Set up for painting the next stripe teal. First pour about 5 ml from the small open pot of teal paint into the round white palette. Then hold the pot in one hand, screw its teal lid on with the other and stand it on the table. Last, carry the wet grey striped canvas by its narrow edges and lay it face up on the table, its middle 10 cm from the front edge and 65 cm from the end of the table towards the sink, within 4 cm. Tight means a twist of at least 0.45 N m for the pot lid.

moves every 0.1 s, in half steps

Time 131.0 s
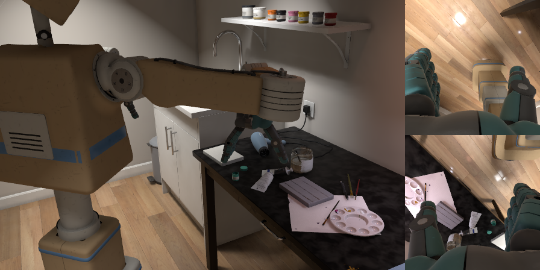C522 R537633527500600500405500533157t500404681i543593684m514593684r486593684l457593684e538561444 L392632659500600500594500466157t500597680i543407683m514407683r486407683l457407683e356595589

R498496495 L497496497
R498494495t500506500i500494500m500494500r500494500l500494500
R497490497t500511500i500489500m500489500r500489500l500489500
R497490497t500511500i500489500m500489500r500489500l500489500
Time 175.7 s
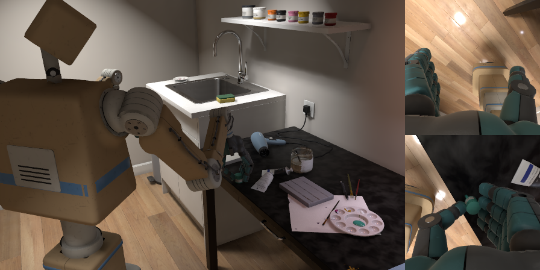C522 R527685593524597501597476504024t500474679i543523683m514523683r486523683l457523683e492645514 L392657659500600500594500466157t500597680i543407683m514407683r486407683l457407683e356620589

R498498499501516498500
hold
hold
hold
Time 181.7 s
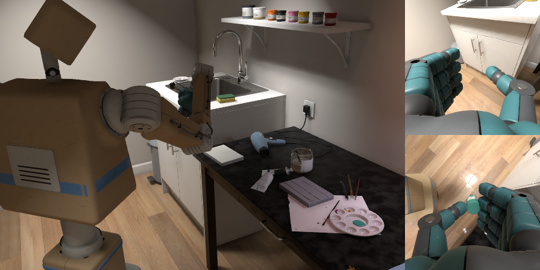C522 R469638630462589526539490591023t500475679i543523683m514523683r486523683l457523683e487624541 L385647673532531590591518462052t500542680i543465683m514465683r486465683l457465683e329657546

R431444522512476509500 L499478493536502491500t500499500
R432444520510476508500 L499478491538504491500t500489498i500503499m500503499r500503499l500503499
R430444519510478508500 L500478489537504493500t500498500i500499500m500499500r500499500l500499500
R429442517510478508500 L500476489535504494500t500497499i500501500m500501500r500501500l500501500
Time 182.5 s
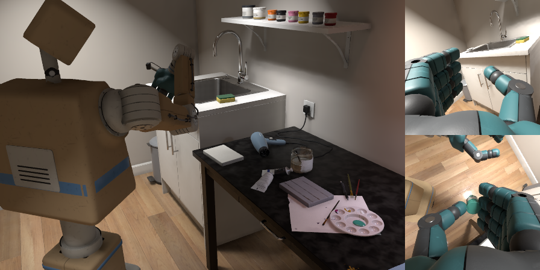C522 R441617638447582522511481598023t500475679i543523683m514523683r486523683l457523683e476610554 L384638670537483591591526468049t500539680i543464684m514464684r486464684l457464684e328661533

R455460506507486505500 L508482486523508496500
R441450507509482506500 L507478481529510497500
R430444509510478506500 L504474480534510496500
R429442506510478506500 L499472480534510496500
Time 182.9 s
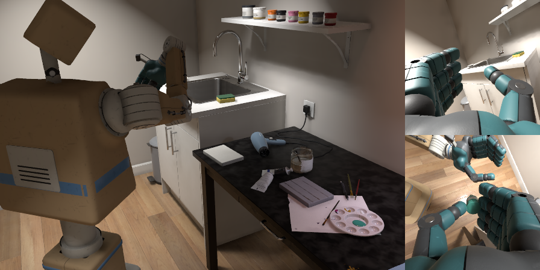C522 R427607641440578518497475597023t500475679i543523683m514523683r486523683l457523683e470602558 L385633666542462582590531468049t500539681i543464683m514464683r486464683l457464683e328661533

R431442505510478506500 L504472478534512496500
R431440505510478506500 L505472476534514496500
R436446503509482506500 L505472476535514499500
R442452500509484506500 L505472476535514499500
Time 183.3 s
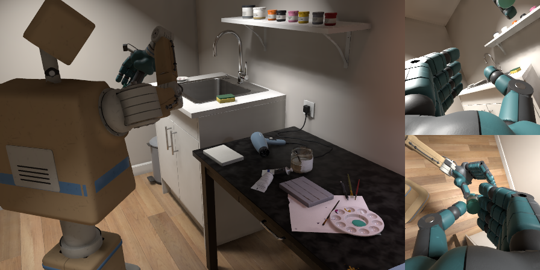C522 R412595642435575513483469593023t500475679i543523683m514523683r486523683l457523683e463591562 L385628661549442565587538469049t500539681i543464683m514464683r486464683l457464683e327660538

R455462499509488506500 L506470474533516498500
R469470496507490505500 L507468473533516498500
R483482495 L507470473532516500500
R493490495 L506470474532516500500
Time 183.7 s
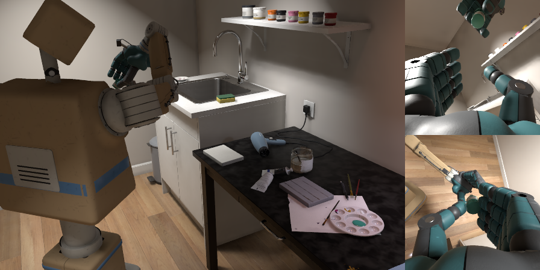C522 R406591643433573512478465591023t500475679i543523683m514523683r486523683l457523683e460586564 L386622656554428543584545469049t500539681i543464683m514464683r486464683l457464683e327657547

L504468474533516498500
L505468472535516499500
L507468473535516499500
Rt500510497m500493498r500493498 L506468474532516500500
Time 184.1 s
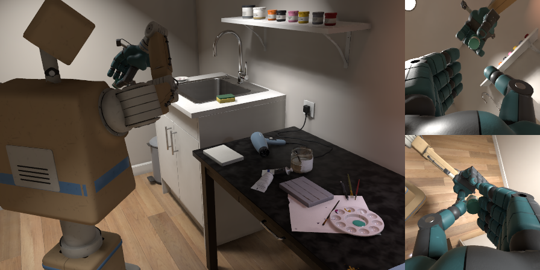C522 R406590643433573512478465591023t500475679i543523683m514523683r486523683l457523683e460586564 L387617650557419517581551472049t500539681i543464683m514464683r486464683l457464683e329651558

R502496494500498500500 L508466475528514500500
L511464477524512499500
R500496494 L514466482518510498500
L517470485513506501500
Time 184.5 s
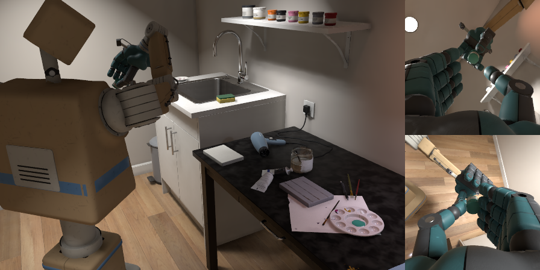C522 R406590643433573512478465591023t500474679i543523683m514523683r486523683l457523683e460585564 L389611646557418499579555474049t500539681i543464683m514464683r486464683l457464683e332646566

L515474489508504501500
L513478494
L510486496500500500500
hold
